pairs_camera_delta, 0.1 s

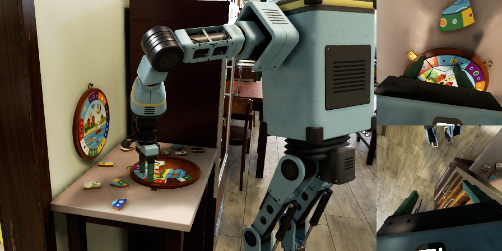R 360 -215 1538, -4 95 30, -85 13 -52, 110. L -151 175 1237, -4 96 29, -45 -28 85, 73. Base. Camera 569, 4 -95 -30

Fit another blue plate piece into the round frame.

L: position x=+0 y=+0 z=+0 grip=-5 | base forward=+0 left=+0 turn_left=+0.0
